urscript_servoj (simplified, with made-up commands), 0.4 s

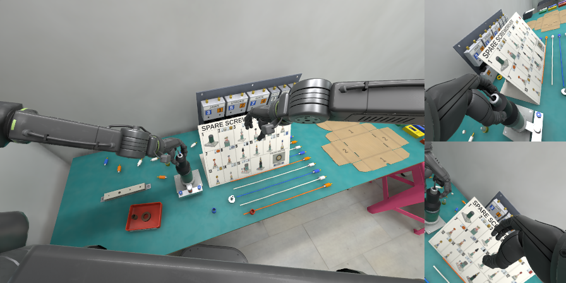R joints 115 49 -115 128 67 -52 59, 461 -99 332, 0 0 -100, 86 50 0, 40, tips 12 13 105, 20 66 105, 5 65 105, -8 34 56, -18 33 50. L joints 110 56 -138 131 37 -35 89, 420 145 211, -11 -20 -97, -95 32 4, 30, tips 12 -18 104, 20 -61 105, 5 -60 105, -9 -36 47, -18 -35 43. Torso joints 786. Base. Head 4 52. Camera 128 8 699, 61 5 -79, 8 -100 0
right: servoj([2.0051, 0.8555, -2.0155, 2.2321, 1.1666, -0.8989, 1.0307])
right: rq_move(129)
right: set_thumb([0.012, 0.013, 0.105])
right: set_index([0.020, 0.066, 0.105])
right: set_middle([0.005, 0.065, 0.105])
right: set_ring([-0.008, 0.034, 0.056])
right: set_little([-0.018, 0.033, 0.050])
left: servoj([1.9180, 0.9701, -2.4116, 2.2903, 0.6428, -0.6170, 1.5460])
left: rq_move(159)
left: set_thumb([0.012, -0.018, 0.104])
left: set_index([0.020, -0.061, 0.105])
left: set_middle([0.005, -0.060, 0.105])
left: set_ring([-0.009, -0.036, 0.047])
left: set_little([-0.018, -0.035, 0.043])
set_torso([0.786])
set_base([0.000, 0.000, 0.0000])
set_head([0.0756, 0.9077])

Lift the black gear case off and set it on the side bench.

right: servoj([2.0058, 0.8531, -2.0169, 2.2327, 1.1645, -0.8996, 1.0342])
right: set_middle([0.005, 0.066, 0.105])
right: set_ring([-0.008, 0.034, 0.055])
left: servoj([1.9478, 0.9697, -2.4024, 2.0786, 1.8195, -0.3558, -0.0399])
left: rq_move(206)
left: set_thumb([0.014, -0.034, 0.100])
left: set_index([0.019, -0.052, 0.104])
left: set_middle([0.005, -0.055, 0.104])
left: set_little([-0.018, -0.036, 0.043])
